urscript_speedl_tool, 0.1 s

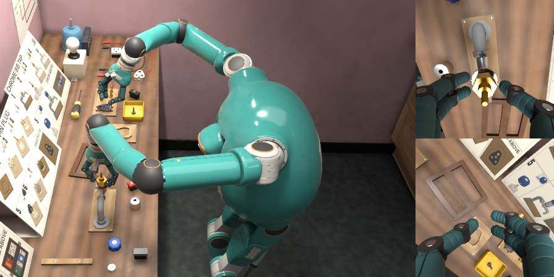R -268 1142 1489, -42 90 -8, -75 -30 59, 17, tips 0 -17 145, 12 17 147, -12 16 146. L -249 1244 1179, -1 100 0, -99 -1 11, 40, tips 0 29 146, 12 -28 146, -12 -27 147. Base. Camera 1381, 6 66 75, 100 -8 0

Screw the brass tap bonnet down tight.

speedl(in_tool([0.000, 0.000, 0.000, 0.00, 0.00, 0.00]), a=5) # right
rq_move(221) # right
set_thumb([0.000, 0.000, 0.000]) # right
set_index([0.000, 0.000, 0.000]) # right
set_middle([0.000, 0.000, 0.000]) # right
speedl(in_tool([0.000, 0.000, 0.000, 0.00, 0.05, -2.08]), a=5) # left
rq_move(175) # left
set_thumb([0.000, 0.000, 0.000]) # left
set_index([0.000, 0.000, 0.000]) # left
set_middle([0.000, 0.000, 0.000]) # left
set_base([0.000, 0.000, 0.00])
